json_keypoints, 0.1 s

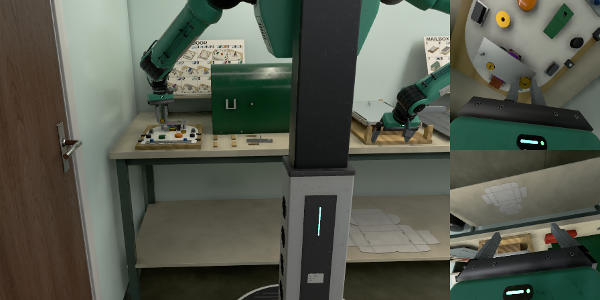R 200 -342 94, 59 0 -81, 0 100 0, 110. L 637 537 72, 0 0 -100, -44 90 0, 23. Base. Camera -1178 272 532, 95 -1 -32, -2 -100 -1
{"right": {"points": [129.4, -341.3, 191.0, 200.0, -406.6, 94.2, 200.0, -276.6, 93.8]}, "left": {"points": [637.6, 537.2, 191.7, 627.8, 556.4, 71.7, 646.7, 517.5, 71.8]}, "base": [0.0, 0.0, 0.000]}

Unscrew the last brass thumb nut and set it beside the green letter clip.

{"right": {"points": [129.4, -341.7, 191.0, 200.0, -406.9, 94.1, 200.0, -276.9, 93.8]}, "left": {"points": [637.6, 536.4, 191.6, 623.3, 545.7, 71.6, 651.5, 526.3, 71.6]}, "base": [0.0, -0.2, 0.000]}
